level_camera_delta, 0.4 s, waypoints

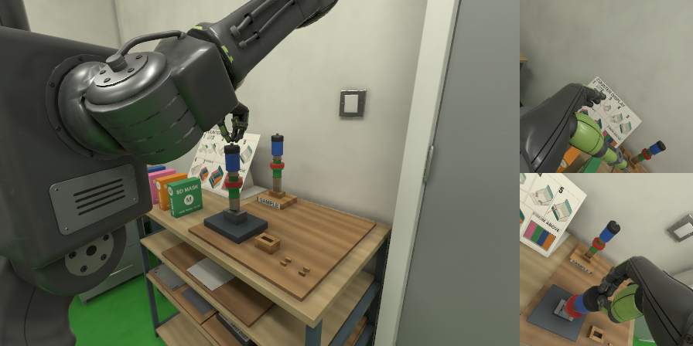R -86 110 727, 0 100 1, 69 -1 72, 4, tips 16 39 121, 23 58 124, 6 58 124, -10 40 64, -21 40 58. L -446 -7 844, 95 25 18, 17 3 -98, 96, tips 15 12 123, 21 -106 124, 4 -106 125, -13 -107 122, -28 -104 102. Base. Camera 1213, 0 29 96, 100 1 0

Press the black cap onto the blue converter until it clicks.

R500501500500500500513t499491503i500504501m501504501r500500502l500500500 L500500500500501500500 B500500500
